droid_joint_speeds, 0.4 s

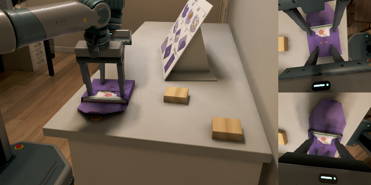R joints 87 45 -88 105 96 -79 -34, 595 -183 853, -1 24 -97, -100 -6 0, 93. L joints 117 2 -131 93 -50 36 157, 591 -104 856, 2 -31 -95, -100 -5 0, 50. Torso joints 600. Base. Camera 848 -934 1224, -17 88 -44, 98 18 -2

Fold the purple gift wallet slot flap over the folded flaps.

[0.02, 0.01, 0.01, 0.01, 0.01, -0.01, 0.00, 0.27, 0.01, 0.03, -0.01, 0.03, -0.01, -0.01, -0.01, 0.61, 0.000, 0.000, 0.000, 0.000]
